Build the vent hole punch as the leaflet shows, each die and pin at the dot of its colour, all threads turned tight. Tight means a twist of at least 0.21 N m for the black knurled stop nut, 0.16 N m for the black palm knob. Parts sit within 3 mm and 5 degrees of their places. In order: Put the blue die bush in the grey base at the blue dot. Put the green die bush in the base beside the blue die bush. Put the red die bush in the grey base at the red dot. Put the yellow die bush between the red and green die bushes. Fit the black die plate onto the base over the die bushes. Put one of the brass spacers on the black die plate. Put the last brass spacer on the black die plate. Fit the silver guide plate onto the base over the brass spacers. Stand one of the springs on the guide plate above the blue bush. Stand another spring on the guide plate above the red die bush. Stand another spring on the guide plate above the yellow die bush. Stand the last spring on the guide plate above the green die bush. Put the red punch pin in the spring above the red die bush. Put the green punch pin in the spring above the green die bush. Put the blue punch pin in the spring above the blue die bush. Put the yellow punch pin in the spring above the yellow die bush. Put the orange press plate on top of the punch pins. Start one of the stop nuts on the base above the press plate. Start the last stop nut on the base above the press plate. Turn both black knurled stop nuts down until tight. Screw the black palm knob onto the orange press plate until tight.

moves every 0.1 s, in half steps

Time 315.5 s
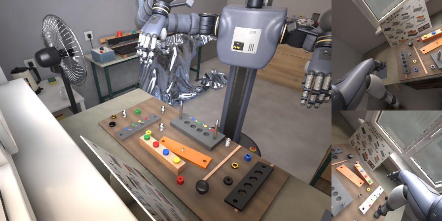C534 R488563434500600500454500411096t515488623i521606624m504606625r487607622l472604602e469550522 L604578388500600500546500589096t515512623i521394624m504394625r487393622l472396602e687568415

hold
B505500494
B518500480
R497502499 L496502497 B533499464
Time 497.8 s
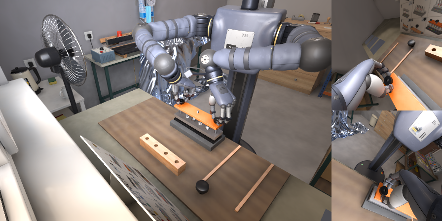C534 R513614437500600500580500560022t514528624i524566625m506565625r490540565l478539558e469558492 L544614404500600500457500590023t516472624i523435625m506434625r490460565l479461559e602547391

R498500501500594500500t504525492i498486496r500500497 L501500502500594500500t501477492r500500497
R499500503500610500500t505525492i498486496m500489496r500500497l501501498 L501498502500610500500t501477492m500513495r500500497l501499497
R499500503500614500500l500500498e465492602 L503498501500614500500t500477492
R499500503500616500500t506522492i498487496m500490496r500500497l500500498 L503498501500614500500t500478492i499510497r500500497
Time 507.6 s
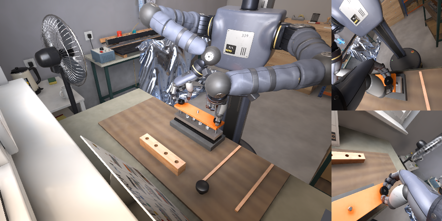C534 R513614438499600499401499511024t513527624i524567625m506565625r490543556l478542551e481536480 L545614404500600500469500405025t516474625i524435625m507433626r490457556l478458551e610558387

R502500499502474499500t500498500i500503500m500503500e496490509 L502500499500474500500t500503500i500497500m500497500
R500500500502444499500t500497500i500503500m500504500 L502500499499446498500t500504500i500496500m500496500
R498500501502412499500i500502500 L502500499497412499500t500504500i500496500m500495500r500501502l500501501e577496483
R499500503500394500500i501500500e457482574 L502500504498392501500t500502500i500496500m500497500r500502506l501502505e601488486
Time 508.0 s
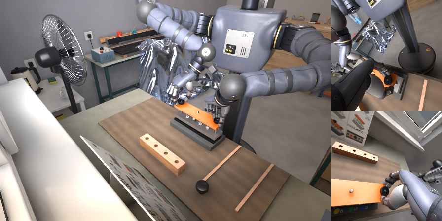C534 R513614438500600501407500463030t513524624i524570625m506569625r490543556l478542551e477534486 L545615403501600499517499401033t516478625i524431625m507429626r490458557l478459551e620558385

R499498503500388500500t501499500i500500501m500502500r500499502l500499501 L502498504501386502500m500499499r500501504l500502504
R499498503500392500500t501499500i500501500r500498506l501498505e451496602 L500498504501392502500r501503504l501501506e593476497
R498498501499402498500t502499500i499501500r500499505l500499503 L499498503501400502500t499500500r500502504
R497500499499412498500m500501500r500499503l501498505e470502590 L498500501500410500500l501500504e552446505
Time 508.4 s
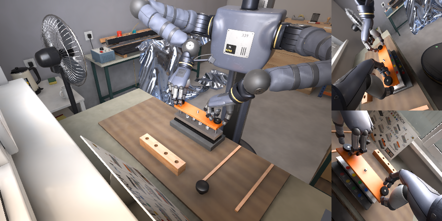C534 R513614438500600501458500409032t514523624i524571625m506571625r490541561l478540555e467532506 L545614404501600500581500441034t515478625i524429625m507428625r490461563l479461558e639553384

R497500499499424498500r500500502l501499504 L498500501500424500500r500500502
R499500498499434498500r500500502l501499504 L501498502500434500500r500500502
R499500498500438500500r500500502l500500502e495486539 L501500502500438500500r500499502
R499500498500444500500r500500502l500500502 L501500502500444500500
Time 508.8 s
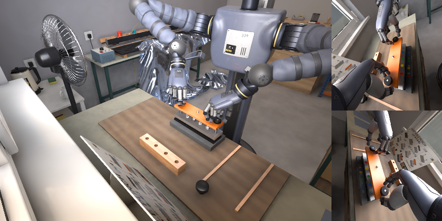C534 R513614438500600501506501400033t515523624i524571625m506571625r490541563l478539559e464531518 L545614404501600500599499485035t515478625i524429625m507428625r490460565l479460559e643542386

R499498498499452498500r500500502e511466508 L499500503500452500500e501490502
R500500500499458498500r500500502 L498500501500456500500e504518495
R499500498500460500500 L499500498500458500500e503530494
R499500498500460500500r500499501e515470490 L499500498500458500500
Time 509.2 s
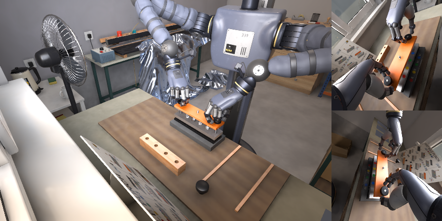C534 R513614438500600501537500407033t515523624i524571625m506571625r490541565l478539560e467524518 L545614404501600500599499517035t515478625i524429625m507428625r490460566l479460559e643543386

R498498496498460501500e495514503 L499500498500458500500
R499500498500454500500e469568518 L498500501500454500500
R501502502500446500500e461598520 L496498502498448501500
R501500502500442500500e470596511 L496498502498444501500
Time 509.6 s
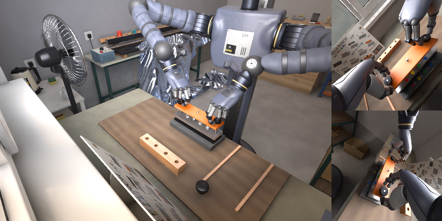C534 R513614437500600500566500425033t515523624i524571625m506571625r490540566l478539560e463534520 L545614404500600500587500550035t515478625i524429625m507428625r490460566l479460559e639545385

R500500500500440500500e480590497 L497500499500440500500
R502500499500422500500 L499502498502422499500
R502500499500400500500 L499500498500400500500
R501500497500388500500 L497500499500390500500e391510512
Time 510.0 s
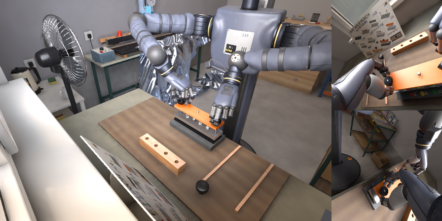C534 R513614437500600500598500478033t515523624i524571625m506571625r490540566l478539560e461550514 L545614404500600500541500591035t515478625i524429625m507428625r490460566l479460559e625546385

R501502497500386500500 L497502499499386498500
R502500499500386500500 L500502500501386497500e394488530
R503500501500388500500t500502500i500497500m500497500e541506409 L503502501501390497500t500496500i500503500m500503500e404452541
R503500501501414502500t500503500i500496500m500495500 L502496499499414498500t500494500i500505500m500505500e433450535
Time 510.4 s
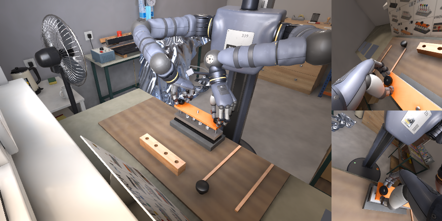C534 R513614437501600500583499555031t515524624i524569625m506570625r490540566l478539560e468554495 L544615404500600500464500593032t515477625i524430625m507430625r490460566l479460559e604543391

R501500502501444502500i500496500 L500496500499444498500i500505500e459464526
R501500502499474503500t500503500i500496500m500495500 L500500500500474500500t500495500i500505500m500505500
R500500500499496503500t500503501i500501500m500496500 L500500500500494500500t501496499i500502500m500502500
R499500498501514502500 L500500500500514500500t502485495i499506498m499507497r500500498l500500498
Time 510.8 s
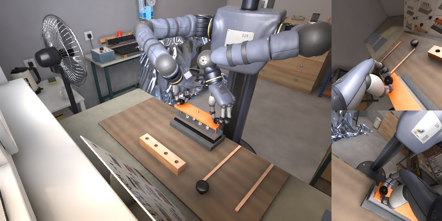C534 R513614437500600500574500567025t515526624i524568626m506565625r490540566l478539560e471553489 L544614404500600500449500586025t515473625i524434626m507433626r490460566l479460559e598539394

R498500501500530500500t500508498i499495498m500497498r500500499l500500499 L498500501500530500500t503475491i498511496m499511495r500500497
R498500501500562500500t501516495i499488497m500493497r500500497l501500497 L500500500500562500500t502477492l501500497e535482489
R498500501500594500500t502513496i499491498 L501500502500594500500t501477493i498511497m500511496r500500497
R498500501500610500500t503514495i499491498r500500497e462490592 L501498502500610500500t501476492m500511496r500500497l501499498
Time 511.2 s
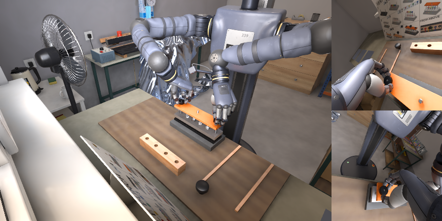C534 R513614437500600500598500521021t513528624i524566625m506563624r490540563l479539557e466554498 L544615404500600500499500600021t516471624i523435625m506434625r490460562l479460556e605536392

R497500504500614500500t504516495i498491498m500493497r500500497l501500497 L501498502501614502500t501477492i499510497l500500498
R497500504500614500500t505519494i498490498m500493497e476472593 L503500501501614502500t501478492r500500497l500500498
R499500503500612500500t505521493i498489497m499491496r500500497e486456582 L503500501500610500500t500480493i499508497m500510496l500500498
R499498503498596501500m499492497r500501497l500500498 L503498501500592500500t500481494i499507498r500499497l500499498
